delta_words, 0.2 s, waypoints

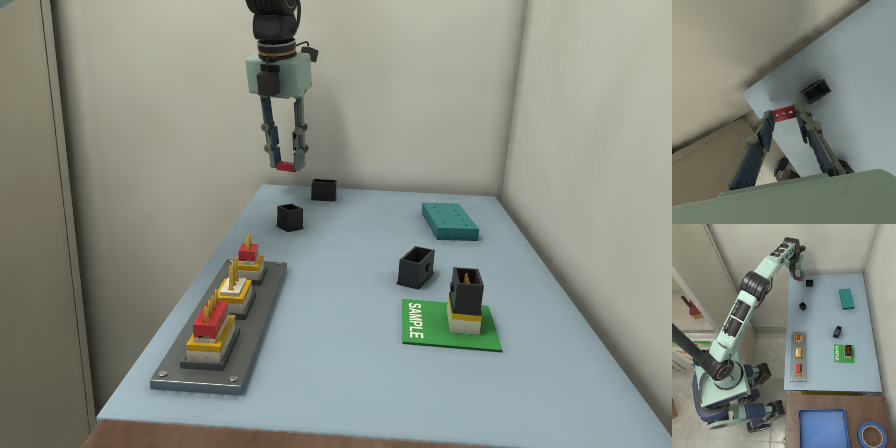R -81 224 1046, 8 98 20, 93 0 -38, 36. Base. Camera 301, 1 32 95, 100 -4 0

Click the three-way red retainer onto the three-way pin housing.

R left 2 up 29 near 50 cw 8 close 9 B500500500
